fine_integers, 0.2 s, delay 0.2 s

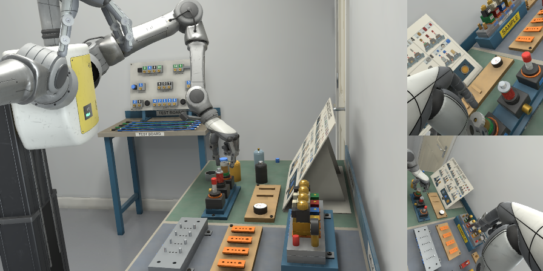R 264 -425 521, 0 0 -100, 94 34 0, 104, tips 9 -10 133, 25 112 135, 7 113 135, -11 113 131. L 525 52 112, -2 -2 -100, -80 60 0, 21, tips 14 -24 135, 16 -76 136, 7 -47 80, -11 -43 71. Base. Camera 464 -1282 535, 0 97 -24, 100 -2 -8
26388,-42499,52118,-18000,-25706,-1,10370,875,-1003,13305,2489,11230,13490,651,11271,13533,-1137,11313,13133,52496,5224,11179,13942,-27864,174,2099,1416,-2406,13471,1622,-7598,13576,694,-4652,7981,-1060,-4325,7101,0,0,0

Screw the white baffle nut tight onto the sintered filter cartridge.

26424,-42181,52201,-18003,-25723,15,10370,877,-993,13308,2491,11222,13493,655,11266,13535,-1140,11305,13136,52450,5945,11061,23993,-20287,66,1941,1449,-2549,13447,1612,-7529,13573,688,-4665,8005,-1060,-4328,7031,-1,-1,-4
